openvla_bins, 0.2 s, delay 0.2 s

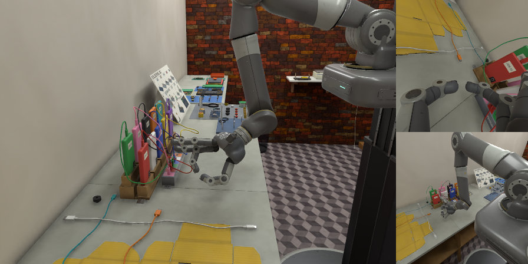R 0 134 962, -75 64 -16, -65 -68 34, 13, tips 0 -19 158, 30 125 157, 0 17 160, -30 123 159. Base. Camera 1338, -1 -94 -34

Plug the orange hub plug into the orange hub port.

114 135 114 147 126 104 22 128 128 128 128 128 128 128 128 128 128 128 128 128 128 128
